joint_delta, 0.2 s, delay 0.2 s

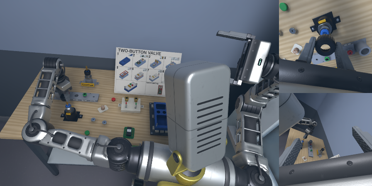R joints 97 8 -7 111 -91 85 -20, 257 -9 597, 13 99 -2, 67 -7 74, 110. L joints 91 90 -71 81 -93 109 146, 332 586 173, 0 0 -100, 41 91 0, 41. Torso joints 389. Base. Camera -186 158 856, 68 6 -73, 17 -98 8

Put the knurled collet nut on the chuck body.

L478512484518511463507490 B500500500
